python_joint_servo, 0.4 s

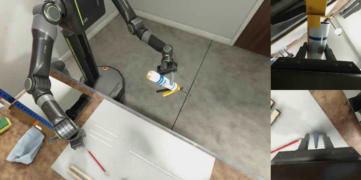R joints 19 54 65 51 -92 -70, 471 -611 803, 0 0 -100, -81 58 0, 40. L joints 54 -9 38 70 -48 -120, 730 -138 924, 41 -88 -25, 73 15 67, 50. Torso joints 698. Camera 818 -630 1612, -27 46 -85, 87 50 -1
right.servo_j([0.324, 0.948, 1.132, 0.891, -1.611, -1.224])
right.gripper.move(0.040)
left.servo_j([0.937, -0.161, 0.671, 1.228, -0.830, -2.102])
left.gripper.move(0.050)
torso.move(0.698)

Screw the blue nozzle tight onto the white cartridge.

right.servo_j([0.322, 0.947, 1.133, 0.890, -1.610, -1.223])
right.gripper.move(0.009)
left.servo_j([0.934, -0.162, 0.679, 1.224, -0.832, -2.099])
left.gripper.move(0.010)
